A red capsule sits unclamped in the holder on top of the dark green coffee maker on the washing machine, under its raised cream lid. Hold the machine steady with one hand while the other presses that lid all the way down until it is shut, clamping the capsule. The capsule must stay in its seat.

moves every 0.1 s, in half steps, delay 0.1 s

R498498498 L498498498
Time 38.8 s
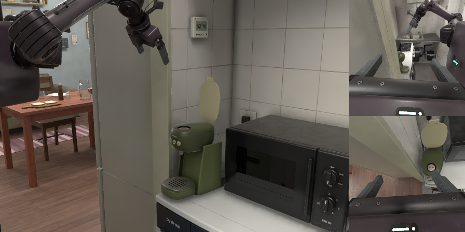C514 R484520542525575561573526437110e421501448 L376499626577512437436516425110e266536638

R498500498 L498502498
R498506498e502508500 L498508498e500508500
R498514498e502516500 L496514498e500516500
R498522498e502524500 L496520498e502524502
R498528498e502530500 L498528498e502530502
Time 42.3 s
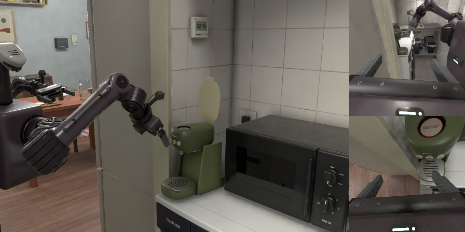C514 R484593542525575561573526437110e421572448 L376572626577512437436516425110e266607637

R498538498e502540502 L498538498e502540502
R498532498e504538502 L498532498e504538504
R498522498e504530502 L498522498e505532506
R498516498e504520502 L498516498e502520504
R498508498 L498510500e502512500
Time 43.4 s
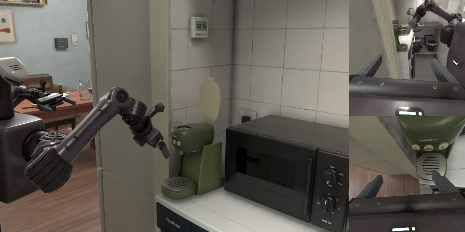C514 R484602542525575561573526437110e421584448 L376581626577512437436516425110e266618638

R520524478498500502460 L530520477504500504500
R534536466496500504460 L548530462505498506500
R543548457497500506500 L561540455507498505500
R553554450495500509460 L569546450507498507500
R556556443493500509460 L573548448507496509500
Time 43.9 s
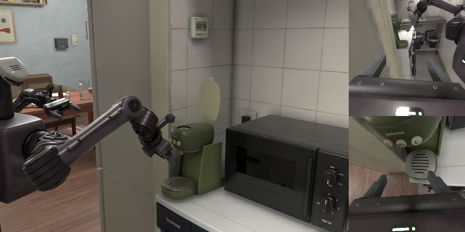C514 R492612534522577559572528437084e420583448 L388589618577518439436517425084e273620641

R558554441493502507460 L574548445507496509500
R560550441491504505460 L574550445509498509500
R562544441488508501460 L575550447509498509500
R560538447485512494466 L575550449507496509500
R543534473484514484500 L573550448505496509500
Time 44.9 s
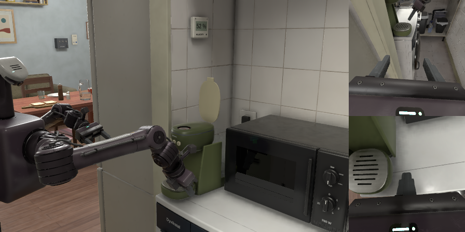C514 R515638521541582540565504424000e425581450 L431617588574540446437513423074e314624645

R485518528500500496500 L572546446497492508500
R481510526 L572544446493490505500
R480506520 L576540445488484499500
R481502514 L578538445485480494500
R483498512 L580534445482478486500
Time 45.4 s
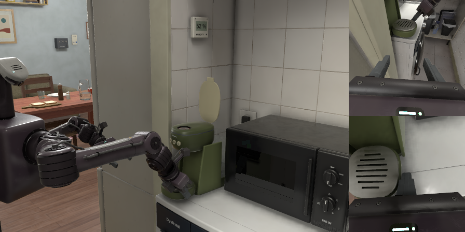C514 R512642528544581539565502424000e426582450 L452629573578540451445506417074e333628637

R479496514 L579532447482476482500
R474498519 L573528453484478482500
R472498521 L564524462488480481500
R472498523 L549520472490486485500
R480498518 L532514482493490489500
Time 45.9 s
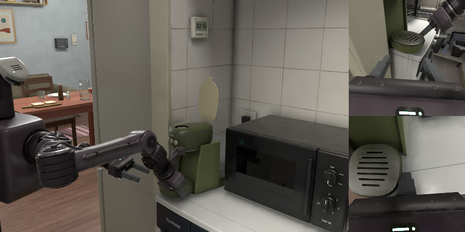C514 R508642530544581539564502423000e426582450 L472637559590522462461501408074e343640622

R485500514 L515506492e509514475
R489500511
L498498504500498500500
hold
L498498500
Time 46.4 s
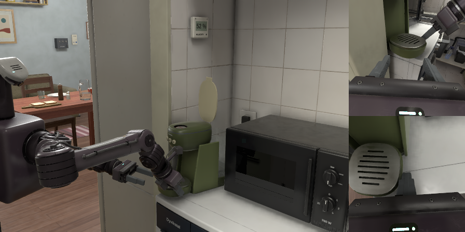C514 R507642532545581538564502423000e426582450 L476639558592518465465500406074e345643617

hold
hold
L496498500
hold
L496498500
hold
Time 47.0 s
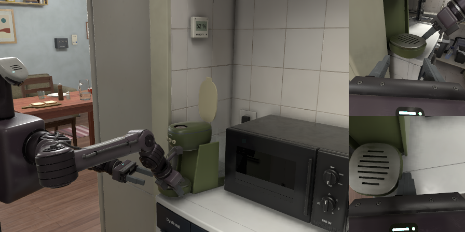C514 R507642532545581538564502423000e426582450 L476639558592518465465500406074e345643617

hold
R493486493
R494474481
R496476480 Le508482513
Le511466527
L498498500e513458529
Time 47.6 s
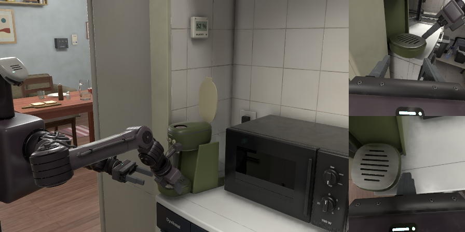C514 R506639529544581539565502424000e423581449 L475639558592518466465500406074e345642618

Le513456527
R502488496504500502500 L504498498e516460518
R511460487510504503500e498510498 L517500490e526476495
R524430479519506506500 L528502483500502500500
R536412482527506511500 L532504480500504500500
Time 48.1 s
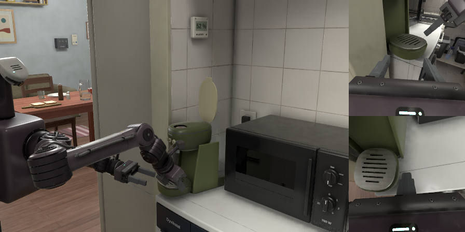C514 R508633527543580543563508423000e422582449 L478639557592518465465500406074e349632623

R543404485532506513500 L532504482
R545402487535504510500 L527502487
R545402487537502506500 L519500492
R547402487537500504500e534506512 L517500492
R549404488534496502500e544504517 L513500492500500498474e519486488
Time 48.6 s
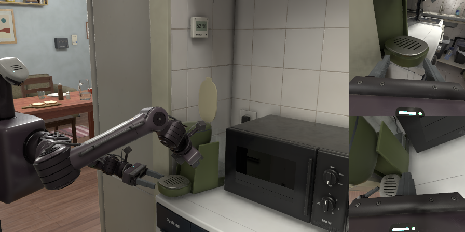C514 R521607523538566565558538428000e426582450 L487640553592518464463500407074e356630617

R549404490534494500500 L507500495e511488493
R550402494536492498500 L500500500500500500500
R550400498536490496500
R549400505532490494500
R548400515523490493500
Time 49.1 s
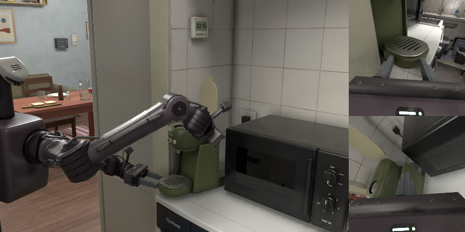C514 R535580521532541586563558449000e438580456 L487640552592517464463500407051e358628616

R545406525515490494500
R537410538508492495500e530434555
R526414549498496496500e516432553
R515418559488500499500
R510422567480504502500
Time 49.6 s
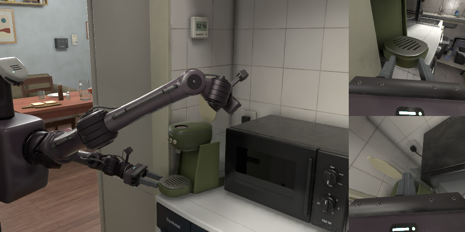C514 R545555531527533590569559458000e448564471 L487640552592517464463500407049e357629616

R504428574474508505500
R498434575471510507500
R496440573469510510500
R494450571469510512500
R496470567473510509500
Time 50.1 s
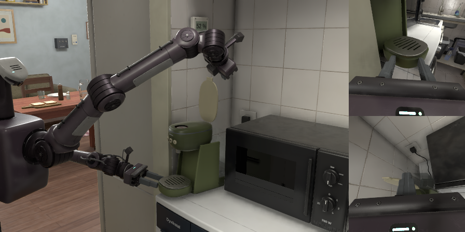C514 R546537551529558576561550439000e450543498 L487640552592517464463500407049e358629616

R501492562479508506500
R508518551488506503500
R513538545
R514546537
R514546535
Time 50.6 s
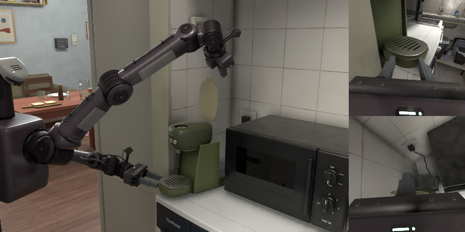C514 R548540567530569566555544429000e453542518 L487640552592517463463500407049e358629616

R512538531
R507528523500500500500
R501514510
hold
hold
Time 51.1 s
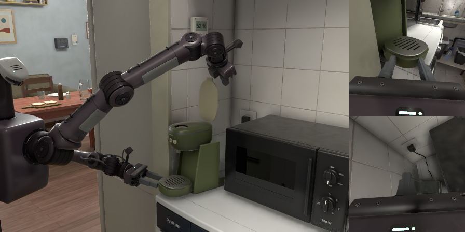C514 R551548573530569566555544429000e454543517 L487640552592517463463500407049e358629616

hold
hold
R496500498
R496500496
R496498496
hold
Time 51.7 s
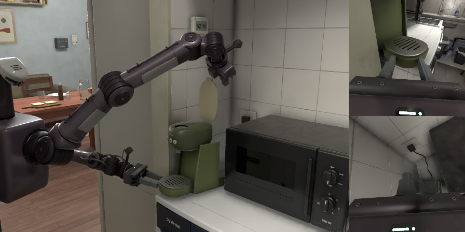C514 R550548573530569566555544429000e454543517 L487640552592517463463500407049e358629616

hold
R479498488498498498500 L504500500500500500494
R459498476496498498500
R440496467494496497500
R429498462492494497500
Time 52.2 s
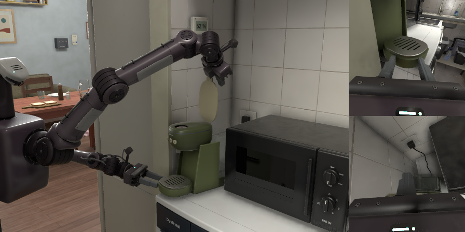C514 R545548569530570565557542429000e450540511 L487640552591517463463500407049e358629616

R425504460489494495500
R427510462487494493500
R427516462485492494500e452488451
R429524462483490494500e461496456
R432534465483490494500e465502456
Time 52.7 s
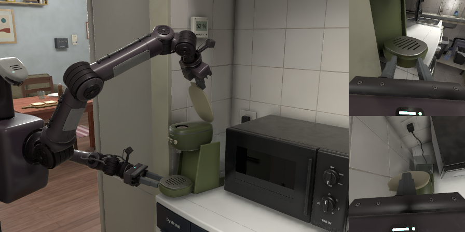C514 R525550559530575559563530429000e435534494 L487640552591517463462500407043e358629616

R436540469483490494500e471508453
R440548471481490492500e481516454
R447556474481490492500e493524455
R456558481483490494500e505532459
R466554486485492494500e515532468
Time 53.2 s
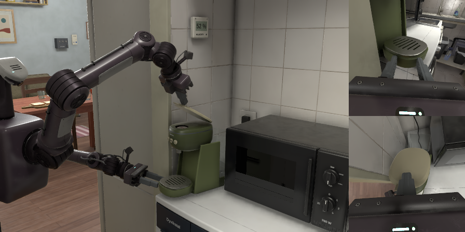C514 R509564551531582549572513432000e427538479 L487640552591517463462500407043e358629616

R475546491487492495500e511524477
R481540494490494497500
R487534495492496497500
R492532497494496497500
R492530499496496498500
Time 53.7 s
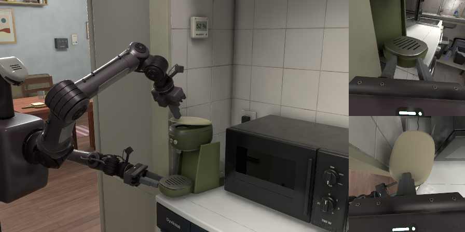C514 R504576549532585542576503435000e429544472 L487640552591517463462500407043e358628616

R494526499496498498500
R496514498
R498508498
hold
hold
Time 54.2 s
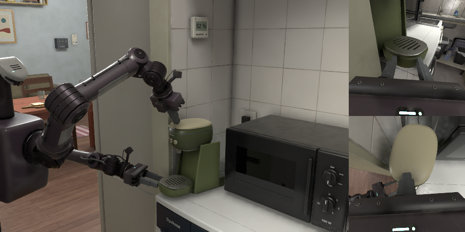C514 R503580549533585541577500436000e429546470 L487640552591517463462500407043e358628616

R498514498 L504500502500498502494
R498526498
R498532498
R498540498
R498546500
R498552500
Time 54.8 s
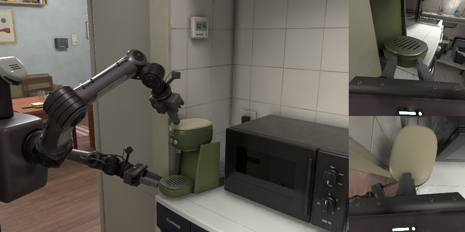C514 R503580549536583542577499436000e429548468 L487640552591517463463500407038e358628615

hold
hold
R498538498
R498520498 L504502502500500500529
R496492498 L491500507
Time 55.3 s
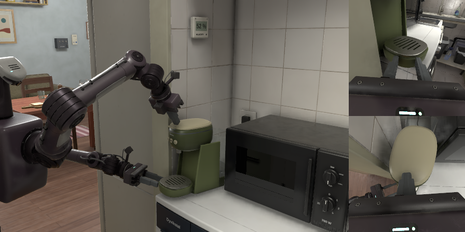C514 R503580549536583543577499436000e429549468 L487640552591517463463500407037e358628615

R494460497497500506540 L473496513
R487428491500500502540 L453488515
R478416486500500500540 L440486519502498498540
R478424484500500500540 L434486524502500500540
R482438484500500500540e491476525 L432488526500500500540
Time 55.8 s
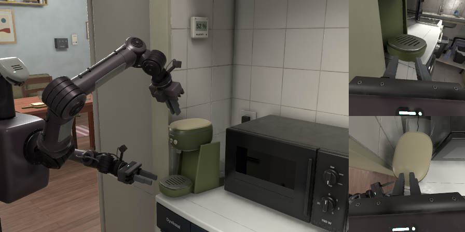C514 R502568547533585541577501436018e425541474 L479639556592517464463500407037e351630623

R488454485500500500540e506490519 L434490526500500500540
R493468489500500500540e510494515 L438492521500500500540
R495484493500500500540e507496509 L450490518500500500540
R496494496500500500535e504498504 L463492512500500500540
L481496506500500500536
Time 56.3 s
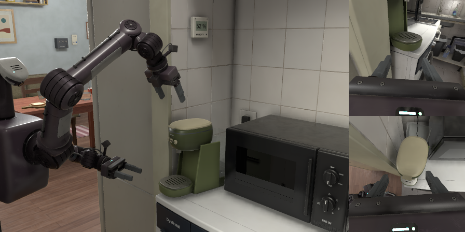C514 R499557544532585541577501436090e423537478 L463636563592517464463500407074e337630633

hold
hold
hold
hold
hold
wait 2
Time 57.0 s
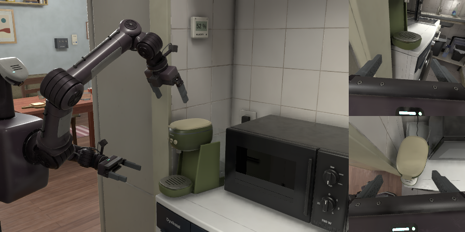C514 R499557544532585541577502436110e423537478 L460636563592518464463500407110e336630634

hold
R496496500
hold
R496498498
hold
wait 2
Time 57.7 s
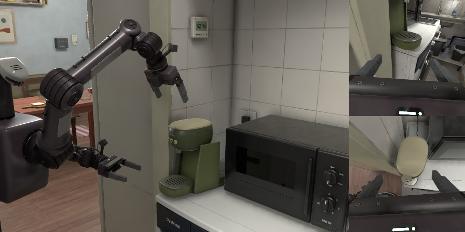C514 R499557544532585541577501436110e423537478 L460636563592518464463500407110e336630634

hold
hold
hold
hold
hold
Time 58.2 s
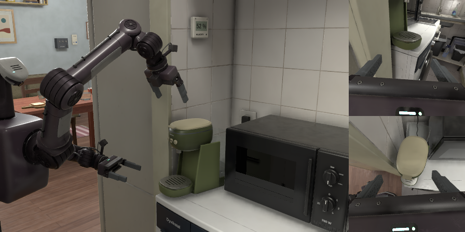C514 R499557544532585541577501436110e423537478 L460636563592518464463500407110e336630634

done
